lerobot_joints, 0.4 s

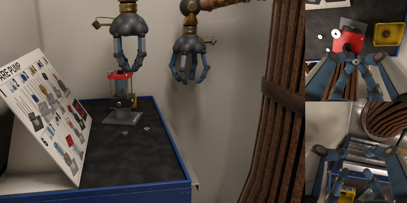R joints -9 -44 15 121 10 -78 -61, 200 -330 104, 0 0 -100, 54 84 0, 62, tips 0 -40 179, 41 0 179, -1 41 178, -40 0 179. L joints -6 67 -117 86 67 -63 -127, 443 -199 189, 0 0 -100, 66 -75 0, 16, tips 0 18 179, 18 0 179, 0 -18 179, -18 0 179. Torso joints 844. Base. Camera 490 804 382, -11 -94 -31, -99 13 -2
{"right_j1.pos": -9.3, "right_j2.pos": -44.1, "right_j3.pos": 14.6, "right_j4.pos": 120.9, "right_j5.pos": 10.3, "right_j6.pos": -77.8, "right_j7.pos": -60.8, "right_grip.pos": 32, "right_thumb_x.pos": 0.0, "right_thumb_y.pos": -40.5, "right_thumb_z.pos": 178.8, "right_index_x.pos": 40.7, "right_index_y.pos": -0.2, "right_index_z.pos": 179.4, "right_middle_x.pos": -0.5, "right_middle_y.pos": 40.9, "right_middle_z.pos": 178.4, "right_ring_x.pos": -40.2, "right_ring_y.pos": 0.0, "right_ring_z.pos": 179.2, "left_j1.pos": -5.5, "left_j2.pos": 67.3, "left_j3.pos": -117.0, "left_j4.pos": 85.6, "left_j5.pos": 66.7, "left_j6.pos": -63.4, "left_j7.pos": -126.5, "left_grip.pos": 8, "left_thumb_x.pos": 0.0, "left_thumb_y.pos": 17.6, "left_thumb_z.pos": 179.3, "left_index_x.pos": 17.9, "left_index_y.pos": 0.2, "left_index_z.pos": 179.4, "left_middle_x.pos": 0.2, "left_middle_y.pos": -18.1, "left_middle_z.pos": 178.8, "left_ring_x.pos": -17.6, "left_ring_y.pos": 0.0, "left_ring_z.pos": 178.9, "t1.pos": 844.3, "forward.pos": 0.0, "left.pos": 0.0, "turn_left.pos": 0.0}

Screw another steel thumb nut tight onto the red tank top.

{"right_j1.pos": -9.3, "right_j2.pos": -44.0, "right_j3.pos": 14.5, "right_j4.pos": 120.8, "right_j5.pos": 10.3, "right_j6.pos": -77.7, "right_j7.pos": -60.8, "right_grip.pos": 32, "right_thumb_x.pos": 0.0, "right_thumb_y.pos": -40.6, "right_thumb_z.pos": 178.8, "right_index_x.pos": 40.8, "right_index_y.pos": -0.2, "right_index_z.pos": 179.4, "right_middle_x.pos": -0.5, "right_middle_y.pos": 41.0, "right_middle_z.pos": 178.4, "right_ring_x.pos": -40.3, "right_ring_y.pos": 0.0, "right_ring_z.pos": 179.1, "left_j1.pos": -3.7, "left_j2.pos": 64.7, "left_j3.pos": -113.7, "left_j4.pos": 86.4, "left_j5.pos": 64.1, "left_j6.pos": -67.0, "left_j7.pos": -100.2, "left_grip.pos": 13, "left_thumb_x.pos": 0.0, "left_thumb_y.pos": 23.7, "left_thumb_z.pos": 178.3, "left_index_x.pos": 24.1, "left_index_y.pos": 0.2, "left_index_z.pos": 178.5, "left_middle_x.pos": 0.2, "left_middle_y.pos": -23.8, "left_middle_z.pos": 177.9, "left_ring_x.pos": -23.6, "left_ring_y.pos": -0.5, "left_ring_z.pos": 178.2, "t1.pos": 845.2, "forward.pos": 0.0, "left.pos": 0.1, "turn_left.pos": 0.0}
